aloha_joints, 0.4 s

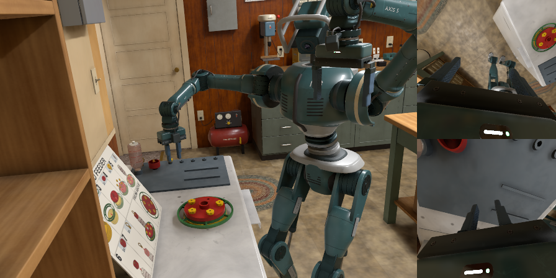R joints 106 76 -116 102 -89 78 -57, 417 -419 97, 1 0 -100, -99 14 -1, 36. L joints -22 142 39 78 135 -103 22, 435 318 444, 0 0 -100, 0 -100 0, 110. Torso joints 421. Base. Camera 1187 716 653, -61 -72 -34, -74 67 -8
[-0.392, 2.472, 0.689, 1.360, 2.363, -1.792, 0.376, 1.00, 1.849, 1.334, -2.024, 1.786, -1.547, 1.370, -0.991, 0.33, 0.421, 0.000, 0.000, 0.000]

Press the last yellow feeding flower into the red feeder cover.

[-0.391, 2.472, 0.689, 1.361, 2.362, -1.792, 0.377, 1.00, 1.823, 1.549, -1.999, 1.707, -1.589, 1.392, -1.334, 0.33, 0.421, 0.000, 0.000, 0.000]
